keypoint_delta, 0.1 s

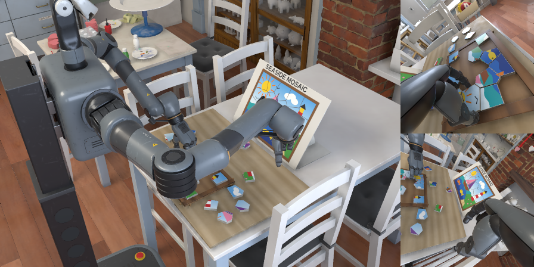R 192 887 1073, 0 100 0, 18 0 98, 27, tips 17 16 123, 26 76 125, 6 43 75, -13 40 67. L -128 1136 1404, -6 100 4, -71 -7 70, 36, tips 17 -11 124, 27 -81 125, 6 -45 66, -13 -42 59. Base. Camera 1903, -3 59 80, 100 6 0

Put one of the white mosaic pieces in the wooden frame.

R500500500501500504499500496t500500500i500500500m500500499r500500500 L500500500497499503503500497t500501500i500499500m500500500r500500500 B500500500
